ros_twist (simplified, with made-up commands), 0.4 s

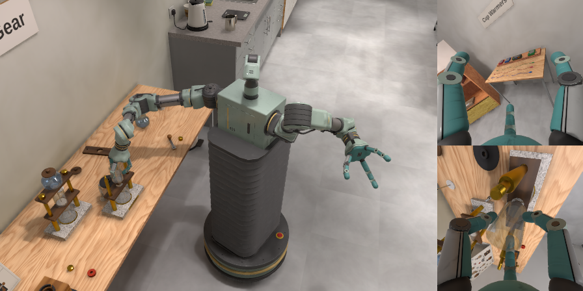R 564 -383 216, 25 -18 -95, 10 98 -15, 51, tips 0 -34 146, 28 16 147, -30 17 146. L 202 625 545, 69 72 -7, 72 -69 0, 142, tips 0 82 147, 71 -41 147, -71 -41 147. Base. Camera 1248 806 1500, -58 -48 -66, -63 78 -1

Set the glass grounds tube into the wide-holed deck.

right_twist: {linear: {x: 0.001, y: -0.002, z: -0.038}, angular: {x: 0.00, y: 0.00, z: 0.00}}
right_gripper: {position: 0.037}
right_thumb: {thumb_x: 0.000, thumb_y: 0.000, thumb_z: 0.000}
right_index: {index_x: 0.000, index_y: 0.000, index_z: 0.000}
right_middle: {middle_x: 0.000, middle_y: 0.000, middle_z: 0.000}
left_twist: {linear: {x: 0.000, y: 0.000, z: 0.000}, angular: {x: 0.00, y: 0.00, z: 0.00}}
left_gripper: {position: 0.142}
left_thumb: {thumb_x: 0.000, thumb_y: 0.000, thumb_z: 0.000}
left_index: {index_x: 0.000, index_y: 0.000, index_z: 0.000}
left_middle: {middle_x: 0.000, middle_y: 0.000, middle_z: 0.000}
cmd_vel: {linear: {x: 0.000, y: 0.000}, angular: {z: 0.000}}
